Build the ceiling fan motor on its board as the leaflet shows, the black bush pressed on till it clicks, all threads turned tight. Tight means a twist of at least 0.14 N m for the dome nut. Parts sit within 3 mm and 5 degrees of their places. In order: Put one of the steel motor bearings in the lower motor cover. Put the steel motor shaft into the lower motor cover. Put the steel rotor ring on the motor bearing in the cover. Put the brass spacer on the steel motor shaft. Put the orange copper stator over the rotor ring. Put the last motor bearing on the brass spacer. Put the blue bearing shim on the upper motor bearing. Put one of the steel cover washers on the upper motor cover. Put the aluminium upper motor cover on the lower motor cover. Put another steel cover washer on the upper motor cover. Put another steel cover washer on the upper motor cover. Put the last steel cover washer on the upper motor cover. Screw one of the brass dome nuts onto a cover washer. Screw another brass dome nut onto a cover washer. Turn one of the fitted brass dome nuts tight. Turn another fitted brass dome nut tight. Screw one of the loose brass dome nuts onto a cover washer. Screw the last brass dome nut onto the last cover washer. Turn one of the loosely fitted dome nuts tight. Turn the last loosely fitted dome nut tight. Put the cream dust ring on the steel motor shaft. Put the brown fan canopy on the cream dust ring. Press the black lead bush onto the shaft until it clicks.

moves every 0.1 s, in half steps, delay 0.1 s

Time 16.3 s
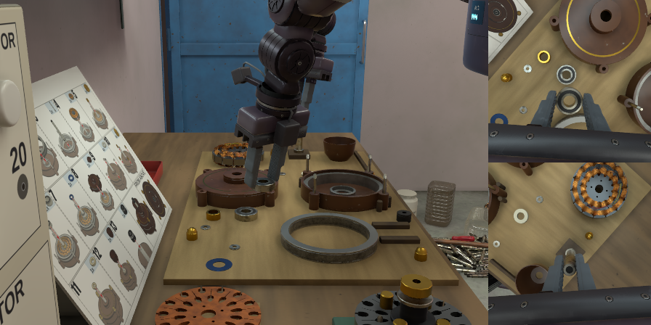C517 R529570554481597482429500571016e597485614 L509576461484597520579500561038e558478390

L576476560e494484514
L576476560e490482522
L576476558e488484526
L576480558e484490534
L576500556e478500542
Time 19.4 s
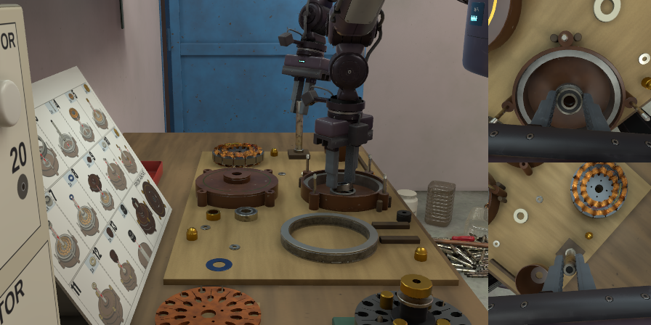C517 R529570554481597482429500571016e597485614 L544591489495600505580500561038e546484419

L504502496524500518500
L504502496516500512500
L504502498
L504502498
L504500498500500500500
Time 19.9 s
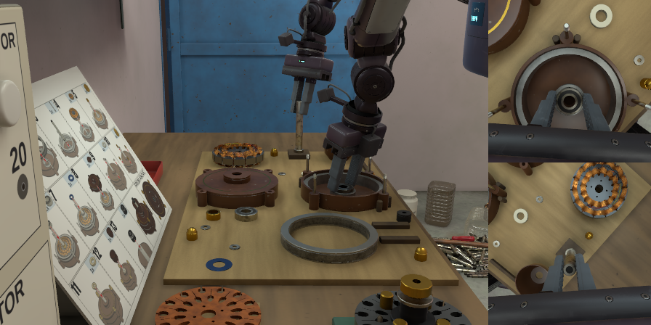C517 R529570554481597482429500571016e597485614 L544592489485597520579500561038e547486411

hold
hold
L504500498500500500510
L504500498500500500509
hold
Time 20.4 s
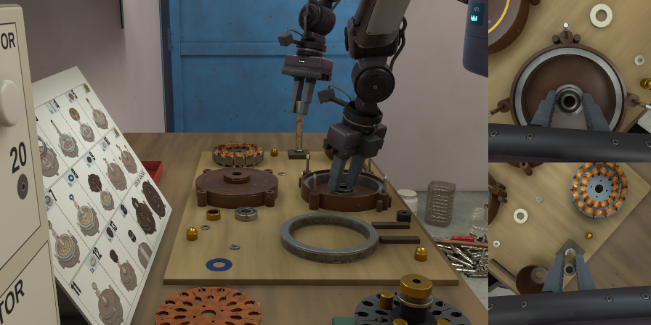C517 R529570554481597482429500571016e597485614 L544592489484597520579500561039e547486411

hold
L502488498
L502468496
L512458480500498500540
L530462452498496498540e518466458
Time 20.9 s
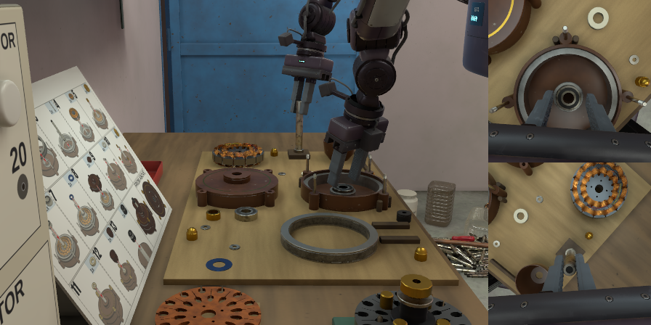C517 R529570555481596481429500571016e597485614 L546586487484597520579500561047e548483408

L524474428496496498540
L496488414496494498540
L472500410498494496540
L456504412498494496540
L454504414496494496540
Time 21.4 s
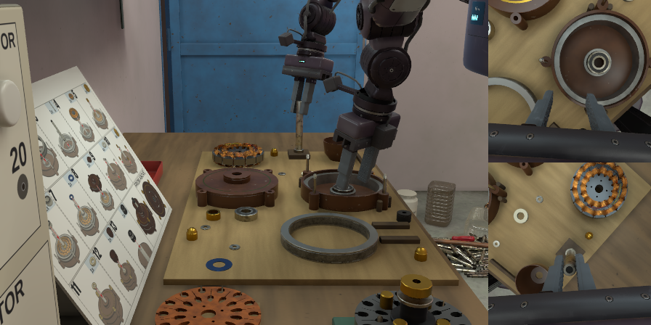C517 R529570554481597482429500571016e597485614 L543583465486598517576500565052e559479388

L456504414496494498536
L460504414496494498500e546518442
L468506416496494498500e542524452
L478506428498494498500e538524460
L486504450498496498500e524520476
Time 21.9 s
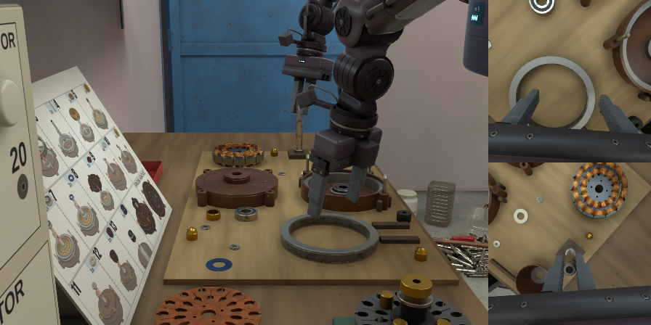C517 R529570554481597482429500571016e597485614 L532585442488598513572499569088e571484374

L494502470
L498500488
hold
hold
hold
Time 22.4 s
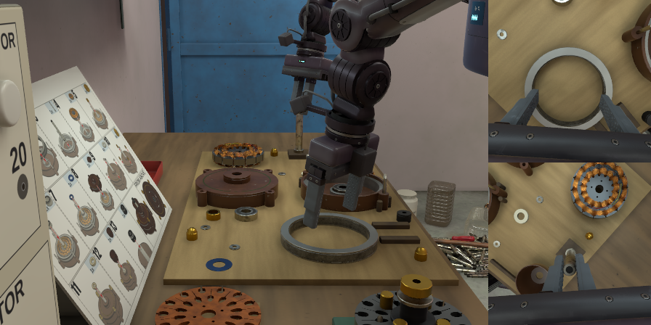C517 R529570554481597482429500571016e597485614 L531585438488599512572500570088e573485372

hold
L502516500
L500530500
L500532500
L500528498
L502524498
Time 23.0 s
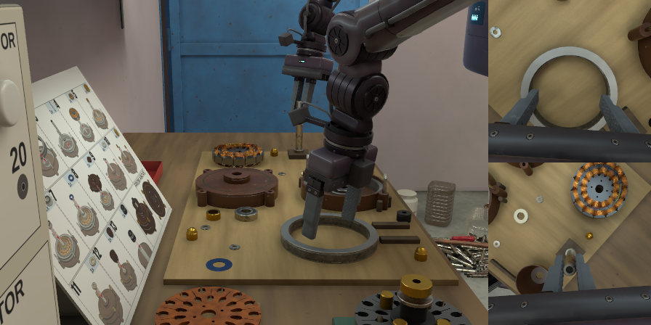C517 R529570554482597482429500571016e597485614 L531592438489599512572500570088e571488373

L502520500500498502522
L502510500
hold
hold
hold
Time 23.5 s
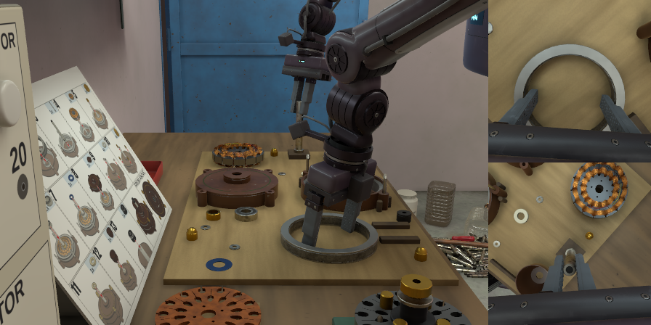C517 R529570554481597482429500571016e597485614 L531595438488598512571500571098e571489373

L502498500
hold
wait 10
L502476500
L502452502
L504428514
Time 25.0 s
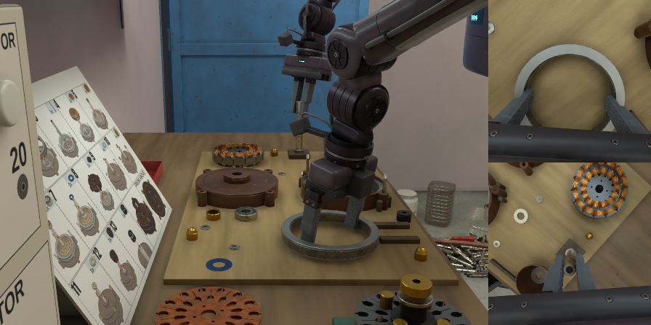C517 R529570554482597482429500571016e597485614 L531591439488599512571500570103e572488373

L512416532e496464508
L516424556e478462524
L522442576e460468542
L528460590e448476556
L529468594e444480568
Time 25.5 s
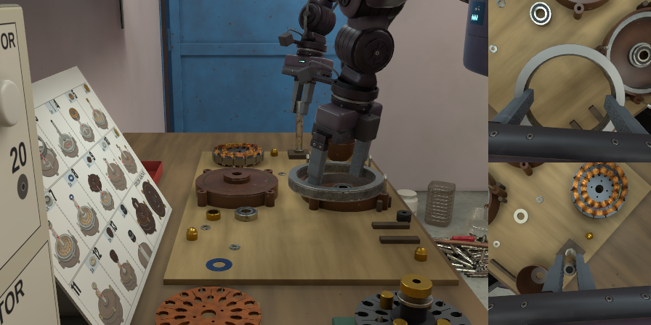C517 R529570554481597482429500571016e597485614 L535574455487598512571500571103e565479381

L531472594e446482576
L531474594e450486582
L530480594e454490584
L528492588e460498586
L522522570e468514572
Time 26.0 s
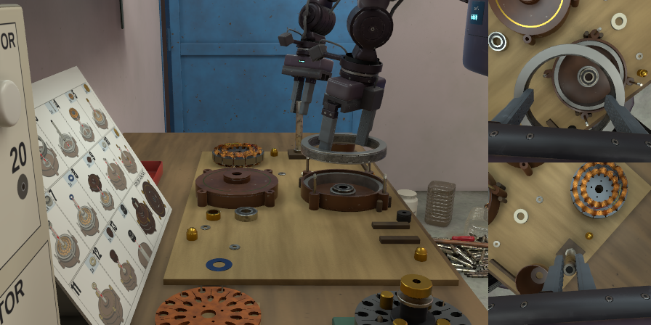C517 R529570554481596481429500571016e597485614 L543570481488599512571500571103e551476404

L516550544e476530554
L510550518
L504534502
L502516496
hold
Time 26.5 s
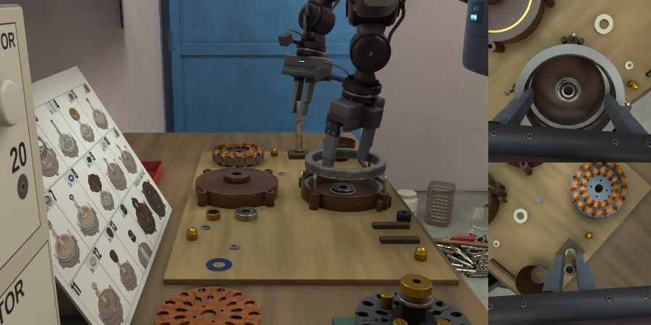C517 R529570554482597482429500571016e597485614 L545581488488599512571500571103e547483413

hold
hold
hold
hold
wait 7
L502508498
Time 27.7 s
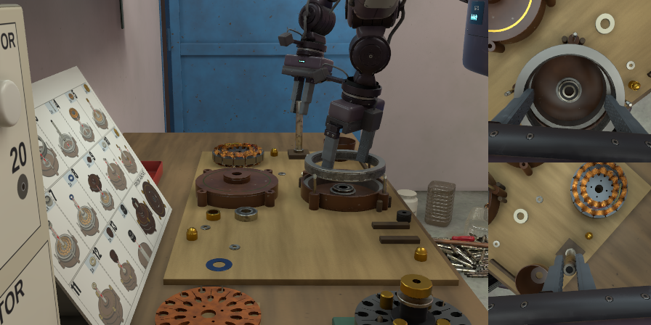C517 R529570554481597482429500571016e597485614 L545581488488599512571500570103e547483412

L502518496
L502520496
L500514498502500502500
L502510498
L502508498
